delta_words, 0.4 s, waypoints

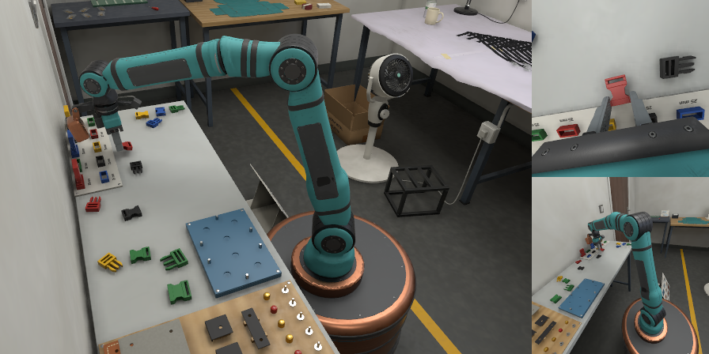R -435 742 1128, 6 100 6, 43 3 -90, 33. Base. Camera 1632, 2 60 80, 100 -4 0

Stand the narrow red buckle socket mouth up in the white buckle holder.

R left 64 up 28 away 59 tipnear 14 ccw 4 tipleft 39 close 33 B500500500
